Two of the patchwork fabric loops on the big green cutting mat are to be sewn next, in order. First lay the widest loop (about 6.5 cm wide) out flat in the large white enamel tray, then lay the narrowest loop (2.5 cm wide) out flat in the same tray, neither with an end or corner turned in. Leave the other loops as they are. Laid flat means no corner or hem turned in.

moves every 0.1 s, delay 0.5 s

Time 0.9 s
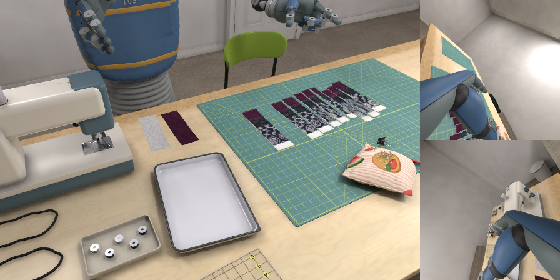C539 R443568467578510438440538430154t526483696i537667699m507668700r478668694e349473515 L595608562509508401400500491111t527518696i527332697m510429627r482436609e568507644

R484477488496503498500 L475510444512508493500i499511500
R480473486496505498500 L471512440514510492500i500512500
R477471485495505498500 L470513440515510492500t500496498i500511500e480491441
R474470483495506498500 L468515441517511491500t500489500i500511500e475488439
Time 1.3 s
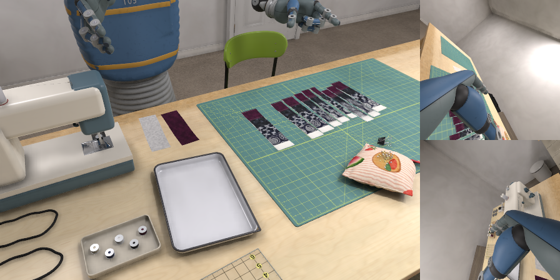C539 R443567467578509438439538430154t526483696i537667699m507668700r478668694e348473515 L593609559508510401400502492094t527507698i527345700m511430620r481436607e568507642

R472473482495506498500 L466516444517511490500t500488500i500512500e471487438
R470476481495507498500 L465517447518512489500t500488500i500511497
R469481482496507498500 L464519454519512489500t500489500i502512488
R468487482497508499500 L463519459519512489500t500489500i504512480
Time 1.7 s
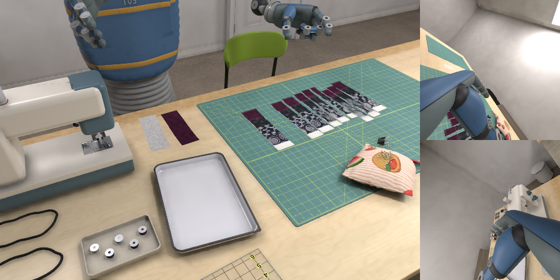C539 R438560463576505435438536431154t526483696i537667699m507668700r478668694e341470518 L585614541500522402401511502080t527502698i527362700m511430620r481436607e565506627

R468493483499507499500 L463520464520512489500t500489500i503511484
R468497483499507499500 L463519466519512489500t500490494i502510492
R470498485500507499500 L464519468519512489500t501490488i501510498
R472499486500507500500 L465519471519512489500t502489482i501506499e449488454
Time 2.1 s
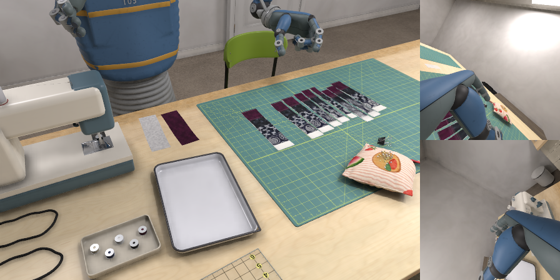C539 R430552457572501431434534433154t526483696i537667699m507668700r478668694e335469520 L576620525493538408403519515060t527488698i527375699m511430620r481436607e558503612

R476498489500506500500 L467518475519512488500t502488484i501504500
R478499490500505500500 L469518480519512488500t501490490i500502500
R482499493500504500500 L472517487519512488500t500492496
R487498495 L475516493519512489500t500494499
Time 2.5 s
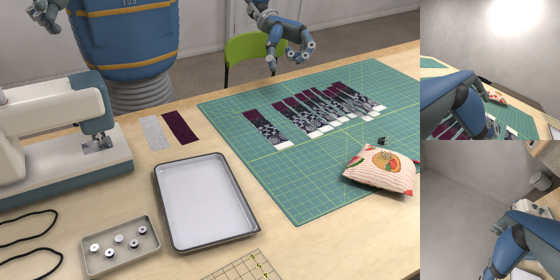C539 R420549451567499425430533437154t526483696i537667699m507668700r478668694e328469521 L564628512486558419409525534037t527474697i531391679m511430620r481436607e545499596

R492498498 L478515497518512489500t500495500
L479515501518512489500t500496500i500501500m500500499r500500499
L480515502518512488500t501494499i501504499m500500496r500499496
L480515503518512488500t500501500i500501500m500501500r500500499
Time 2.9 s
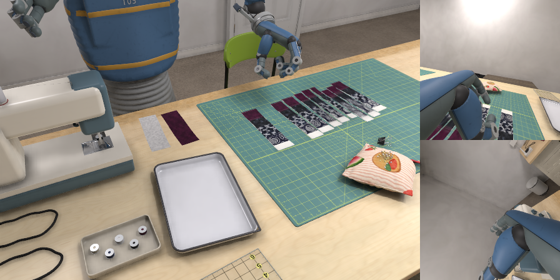C539 R410549445561499421426533442154t526483696i537667698m507668700r478668694e323469521 L551637503484577438420527554017t529457676i532399678m511430620r481436607e525494580

L480515502518512488500t500498499i500504499m500500498r500500498
L480515502518512489500t500502501i500498501m500500502r500500502
L480514502517512489500r500500502
L482513503516511490500
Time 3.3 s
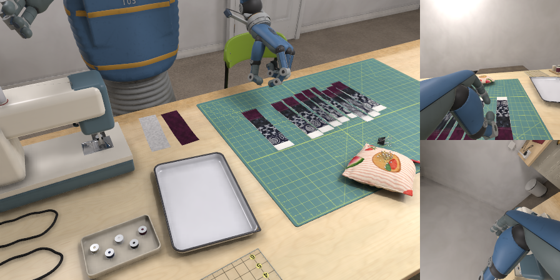C539 R408549444560499420425533443154t526483696i537667698m507668700r478668694e322469521 L544644503487590458432523570011t529451676i532399678m511430619r481436606e511491573

L485510503513509492500
L490507502509506494500
L494504502505504496500
Le497504496
